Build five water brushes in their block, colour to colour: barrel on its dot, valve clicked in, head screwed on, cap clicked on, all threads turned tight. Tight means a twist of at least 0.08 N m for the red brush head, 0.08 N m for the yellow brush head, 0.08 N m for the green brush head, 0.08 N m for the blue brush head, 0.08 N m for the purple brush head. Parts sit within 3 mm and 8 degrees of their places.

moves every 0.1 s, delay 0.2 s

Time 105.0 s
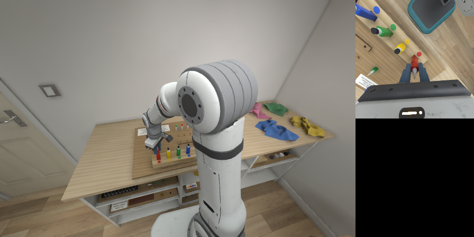C538 R472639348500600499452499412020e513522290

R500500500500460500500
R501500500500447500500
R500500500500442500500
R500499500500441500500
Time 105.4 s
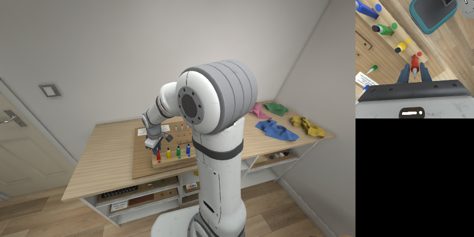C538 R471639348500600500471500404027e513522289

R500499499500440499500
R500500500500440499500
R500500500500441500500
R500500500500441500500
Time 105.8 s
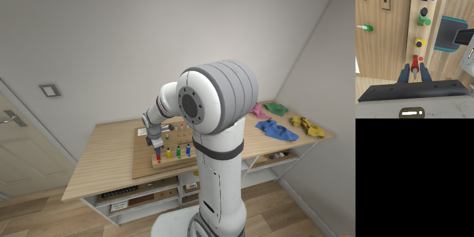C538 R471639348500600500555500417027e513521289

R500500500500441500500
R500500500500441499500
R500500500500441499500
R500500500500440500500
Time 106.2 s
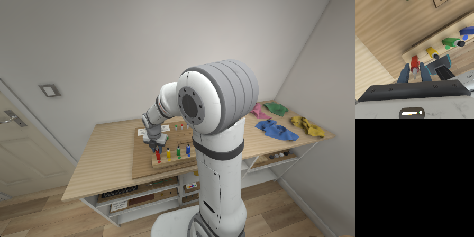C538 R471639348500600500600500490027e513521289

R500500500500440500500
R501500500500441500500
R500499500500441499500
R500499500501441499500
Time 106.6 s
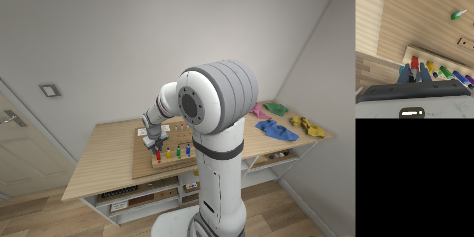C538 R471639349500600500570500572027e513521289

R500500500500441500500
R500500499500441500500
R500500500500441500500
R500500500500442499500
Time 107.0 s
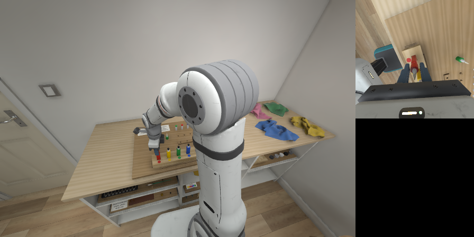C538 R471639348500600500500500600027e514521289

R500500500500453499500
R500500500500466500500
R500500500500482500500
R500499500500494500500
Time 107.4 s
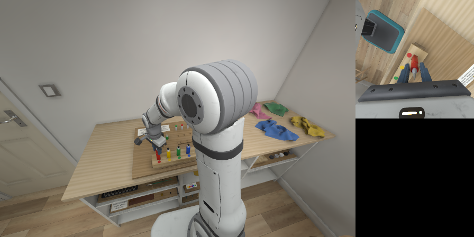C538 R471639348500600499420501560027e513522289

hold
hold
R500500500501513500473
R500500500501527501500
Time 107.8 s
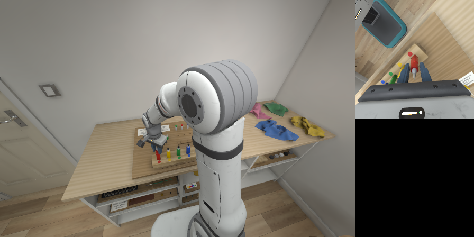C538 R471639348500600499411501546027e513521289

R500500500500542501500
R501500500499553500500
R500500500500558500500
R500500500500559501500
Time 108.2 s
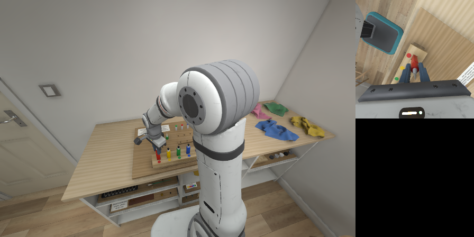C538 R471639348500600500434500575021e514521289

R500500500500559501500
R500500500500559500500
R499500500500559500500
R499500500500560501500
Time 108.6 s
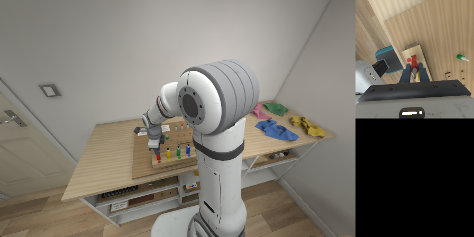C538 R472639348500600500515500599020e513521289

R500500500500560501500
R500500500500559501500
R500500500500559501500
R500500501500560501500
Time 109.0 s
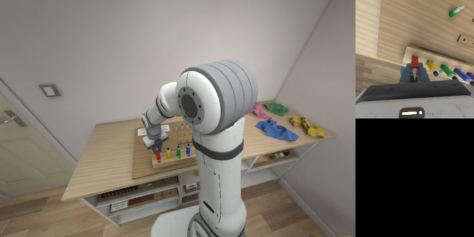C538 R471639348501600500581500559020e513521289

R500500501500560501500
R499500500501559501500
R499500500501559500500
R499500500500559500500
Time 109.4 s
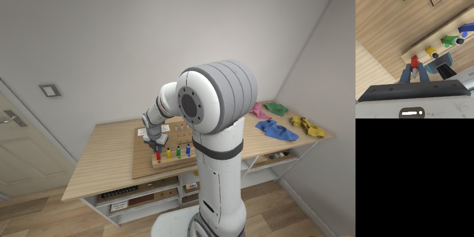C538 R472639348500600499593499464020e513522290

R500500501500559501500
R500500501501559501500
R500500500501560501500
R500500500501558501500
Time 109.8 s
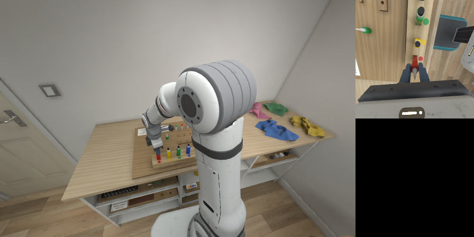C538 R471639348501600499531499405020e513522290

R500500501501547500500
R500500501500531500510
R499500501500506500507
R500500500501481500500
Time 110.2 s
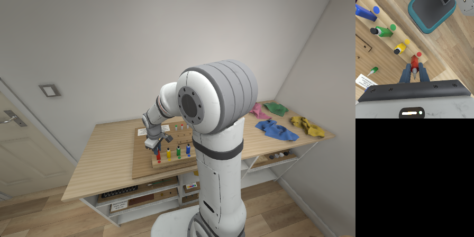C538 R472639348500600499452500412020e513522290

R500500499501460500500
R500500499500447500500
R500500500500442500500
R500500500500441500500
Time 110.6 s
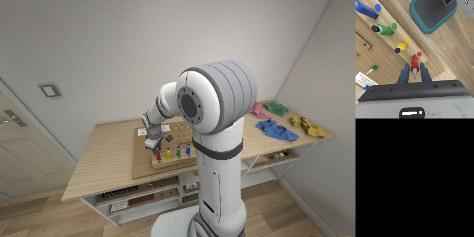C538 R471639348500600500470500404027e513522290

R501500500500440499500
R500500500500440499500
R500500500500441500500
R500500500500441500500
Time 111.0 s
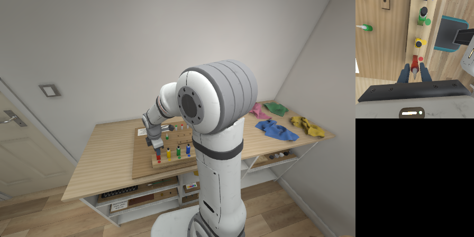C538 R471639348500600500555500417027e513522290

R500500500500441499500
R500500500500441499500
R500500500500441500500
R501499500500441500500
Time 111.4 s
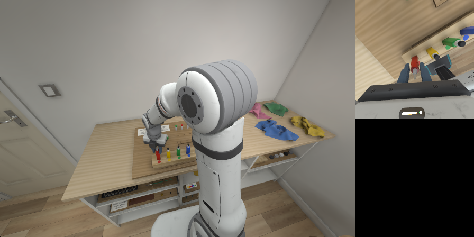C538 R471639348500600500600500490027e513522290

R500499500500441500500
R500500500500440499500
R500500500500440499500
R500500500500441500500
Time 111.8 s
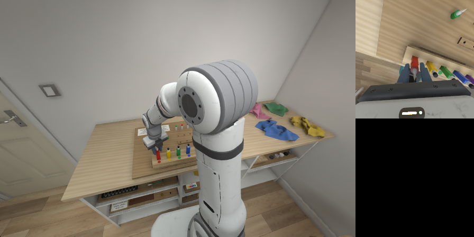C538 R471639348500600500578500563027e513521289

R500500500500441500500
R500500500501443500500
R500500500501453500500
R500499499500468500473
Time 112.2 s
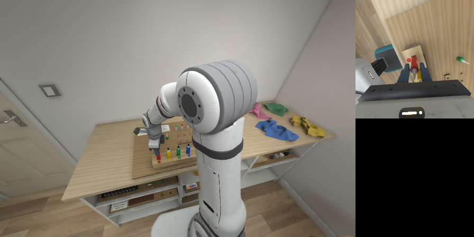C538 R471639348500600500489500599027e513522290

R500500500500493500500
R500500500500517500500
R500500500500536500500
R500500500500548500500
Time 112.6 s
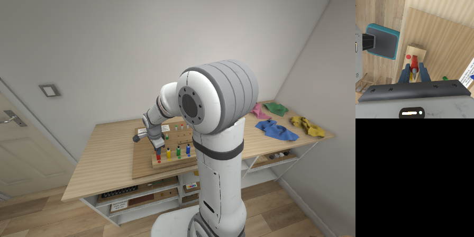C538 R471639348500600500444500583024e513521289

R500500500500552500500
R500500500500553501500
R500500500500553501500
R500500500500553501500
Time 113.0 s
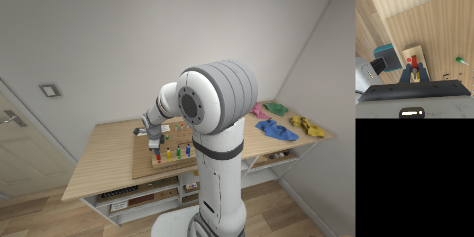C538 R471639348500600500508500600020e513521289

R499500500500553501500
R500500500500553501500
R500500500500553501500
R500500500500552501500
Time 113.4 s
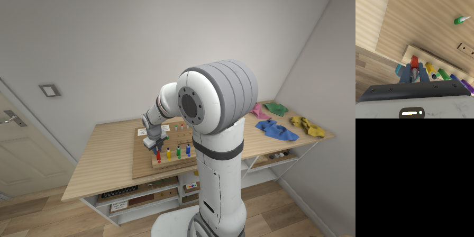C538 R471639348500600500577500564020e513521289

R500500500500545500500
R499500500500537500500
R499500501500528501500
R500500501500522501500
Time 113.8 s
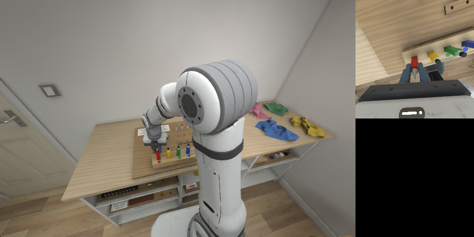C538 R472640348501600500600499495020e513522289

R500500500500519501500
R499500500501519500500
R499500500501518500500
R500500501500518501500
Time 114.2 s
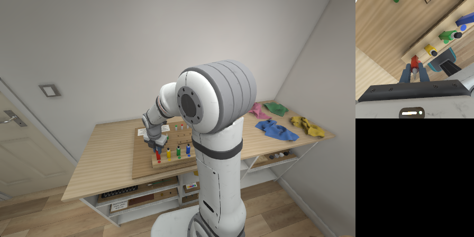C538 R472640348501600499593499462020e513522290

R500500501500518501500
R500500500500519501500
R499500500501519500500
R499500500501518500500
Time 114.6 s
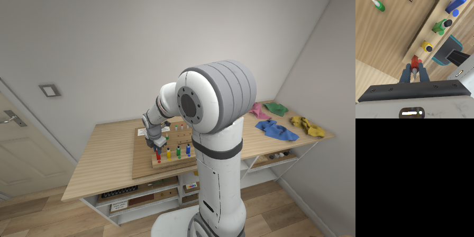C538 R472640348501600499577499436020e513522290

R500500500500518501500
R500500501500518501500
R500500501501518501500
R499500500501518500500
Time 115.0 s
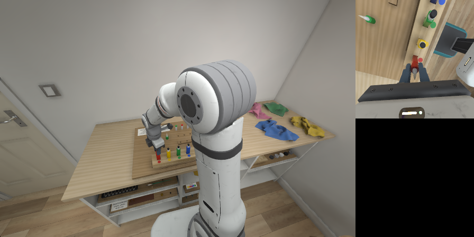C538 R471640348501600500558499419020e513522290

R499500500500518500500
R500500501500519500500
R500500501501519501500
R500500500501518501500
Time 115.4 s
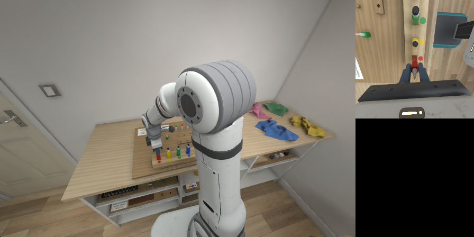C538 R471640348501600500534499406020e513522290

R500500500501518500500
R499500501500517500500
R500500501500510500500
R500500500501504501500
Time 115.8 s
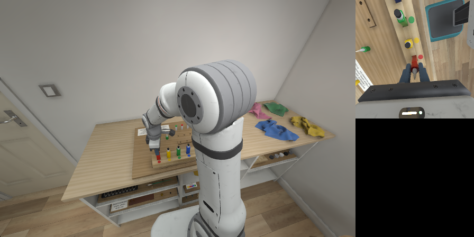C538 R472640348501600500503500400020e513522290

R500500500501501501500
hold
R499500501500501500500
R499500500500507500500
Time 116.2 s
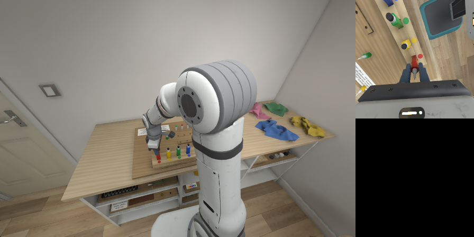C538 R471640348500600500493500400020e513522290

R500500500501514500500
R500500500501518501500
R500500501500519501500
R500500501500519500500
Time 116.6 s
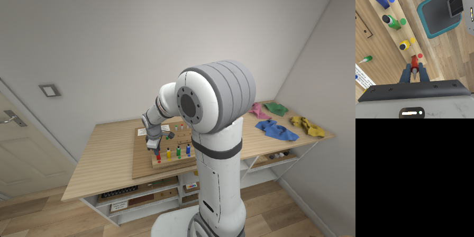C538 R471640348501600499482500402020e513522290

R499500500501518500500
R499500500501518500500
R500499501501518501500
R500499501500511501500
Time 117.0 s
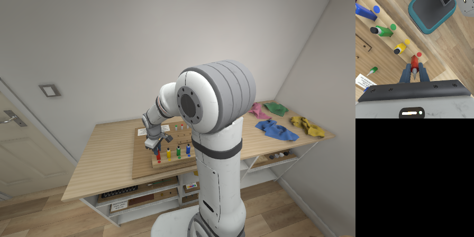C538 R472640348501600499459499409020e513522290

R500500500500494500500
hold
hold
hold
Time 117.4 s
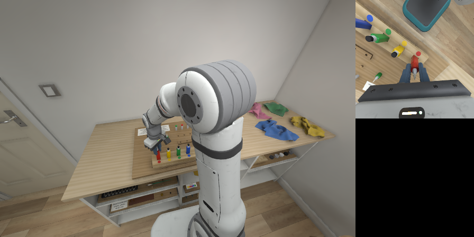C538 R471640348500600499446500416020e513522290

hold
R500500500500500500510
hold
hold
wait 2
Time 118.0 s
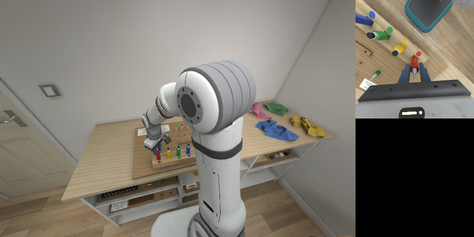C538 R471640348501600499449500414028e513522290

hold
R500495500500500500506
R500484500
R498471504500496500500
R493459512500488499500
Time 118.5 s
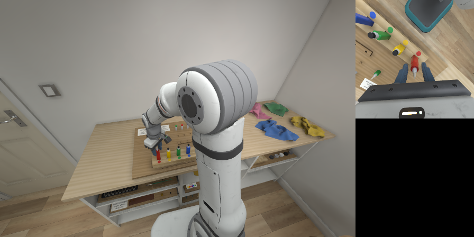C538 R471638348501600499449500414036e513521289

R485457525500477499500
R477466540500464500500
R472479551499455500500
R470491556499451500500
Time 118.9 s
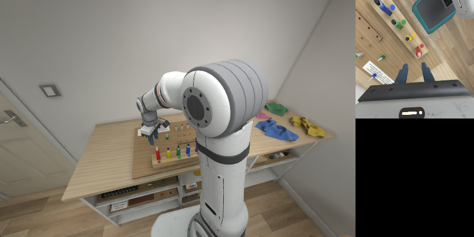C538 R468623354501600500465500406036e515521287

R470500557500449500500
R472505556501448500500
R474510555500447500500
R475515554500447500500
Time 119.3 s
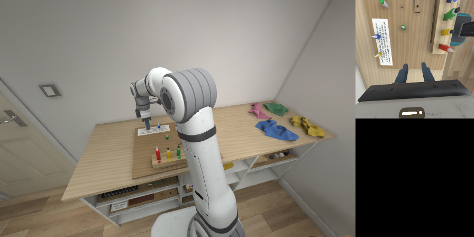C538 R454618380501600499544499410036e504528304

R477519552500447500500
R480522549501447500500
R483527546501447500500
R486533543500447500500
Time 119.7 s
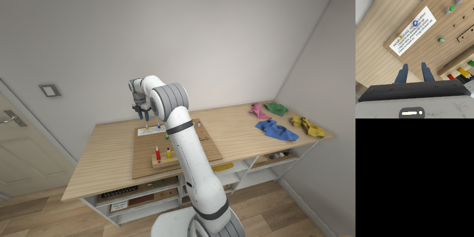C538 R443624403501600499595499469036e493544324

R489538537500451500500
R492541529501460500500
R495536519501472501500
R498527509500485501500
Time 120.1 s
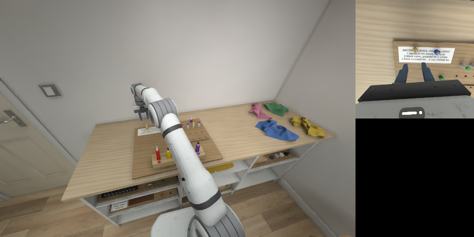C538 R438639420501600499591500542036e485565339

R499517503501494500500
R500508500
R500502500
hold
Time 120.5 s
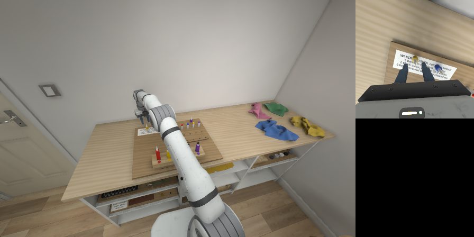C538 R437649424500600500580500560036e483575344

hold
hold
R500507500
R501516500
R501524500
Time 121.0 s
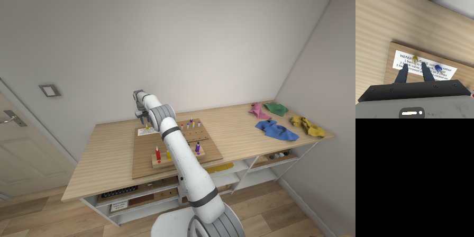C538 R437650424500600500580499560036e483574345

R501526500
R501524500
R501519500499500500464
R501510500
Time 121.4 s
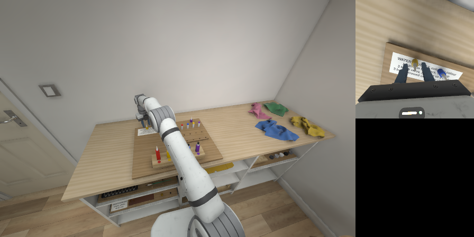C538 R437659424500600500580499560036e483577346

R500504500
hold
hold
hold
